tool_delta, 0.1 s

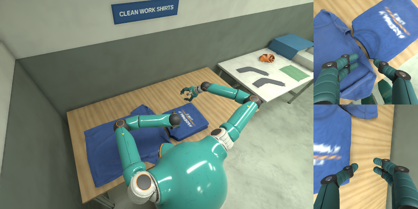R 268 892 858, -47 81 36, -46 -57 68, 35, tips 0 -27 145, 12 26 147, -12 26 146. L 138 907 571, 3 91 41, 98 5 -18, 35, tips 0 27 145, 12 -26 147, -12 -25 146. Base. Camera 1099, 3 76 65, 100 -4 0

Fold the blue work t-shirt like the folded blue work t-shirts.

R499499500500500500499t500500501i500500500m500500500 L500501500500500500499t500500500i500500500m500500500 B505508481
